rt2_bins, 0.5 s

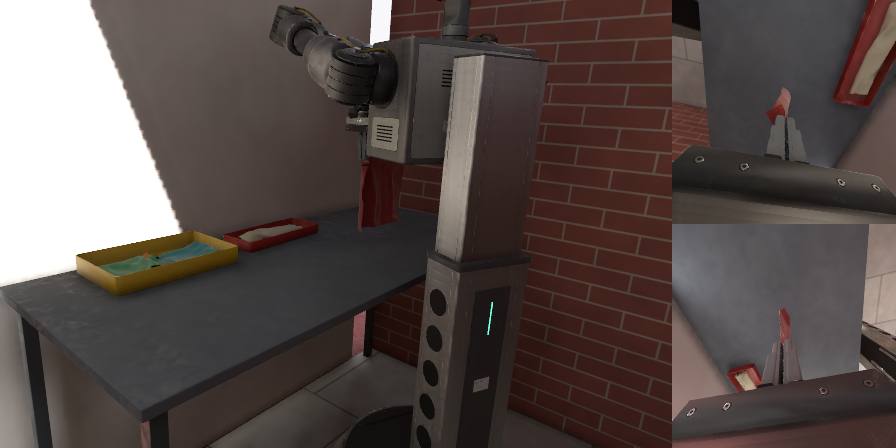R 483 -173 297, -2 3 -100, -91 -41 0, 2. L 382 45 296, 2 -4 -100, 91 42 0, 2. Base. Camera -906 758 448, 87 -43 -25, -43 -90 4

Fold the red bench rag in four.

0 100 141 127 128 129 143 255 88 135 127 127 128 142 255 128 128 128
